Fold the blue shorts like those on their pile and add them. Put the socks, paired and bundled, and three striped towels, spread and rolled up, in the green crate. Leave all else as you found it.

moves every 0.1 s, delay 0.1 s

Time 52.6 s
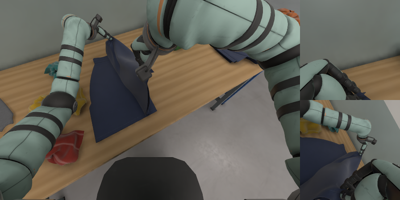C560 R496559312513599511435500576000t514535603i519545606m505543606e574541305 L445589398557574534551500414000t512475605i518462604m503462605e424584294 E500548

hold
hold
hold
hold
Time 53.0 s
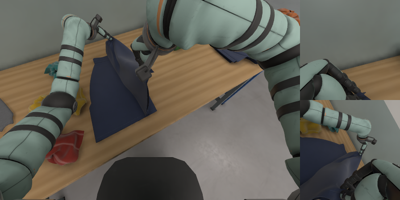C560 R496559312513599511435500576000t514535603i519545606m505542606e574541305 L445589398557574534551500414000t512475605i518462604m503462605e424584294 E500548

hold
hold
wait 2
R505495502 L504496501
R511492505501501499500 L509493503500500499500
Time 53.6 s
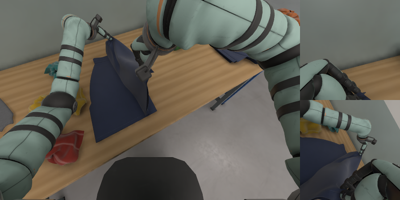C560 R496559312513599511435500576000t514535603i519545606m505542605e574541305 L445589398557574534551500414000t512475605i518462604m503462605e424584294 E500548

R516490508502501498500e511501497 L514490505
R519487511502501498500e512501497 L516487507501500499500
R521487512502501498500e514500496 L517487507501500498500
R521487512502501497500e515498495 L517488507501500498500
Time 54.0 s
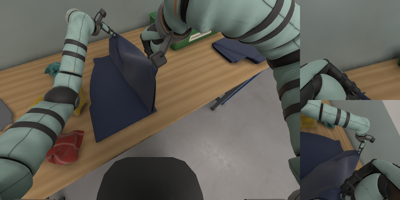C560 R503555317515598513436500577000t514535603i519545606m505542605e579540303 L451585402559573534551500414000t512475605i518462604m503462605e427581296 E500548

R520486511502501497500e513498495 L516486508502500498500
R519487510502501497500e511499496 L515487507
R515490508502501498500e508500497 L513490504501500499500
R510492506501501499500e505501498 L509493503
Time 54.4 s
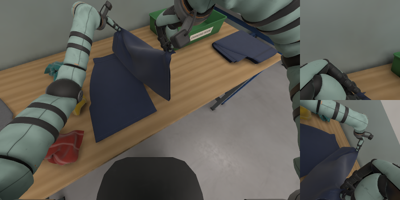C560 R512550322519597515437500578000t514535603i519545606m505542605e585538301 L458580406561571536551500414000t512475605i518462604m503462605e432575300 E500548

R505495502 L504495501
hold
hold
hold
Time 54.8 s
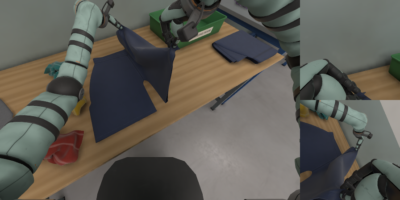C560 R514549324520597516438500578000t514535603i519545606m505542605e586538300 L460580406561571536551500414000t512475605i518462604m503462605e433574300 E500548

R500498499
hold
hold
R499498499 L499498498
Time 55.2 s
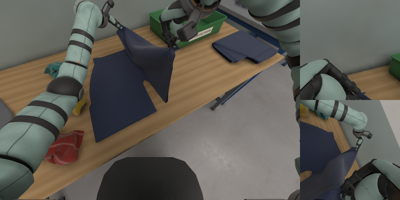C560 R514549324520597516438500578000t514535603i519545606m505542605e586538300 L459580406561571536551500414000t512475605i518462604m503462605e433574300 E500548

hold
hold
R500498498
hold
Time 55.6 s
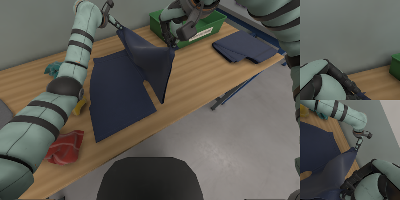C560 R514549324520597516438500578000t514535603i519545606m505542605e586538301 L459580406561571536551500414000t512475605i518462604m503462605e433574300 E500548

hold
hold
hold
hold
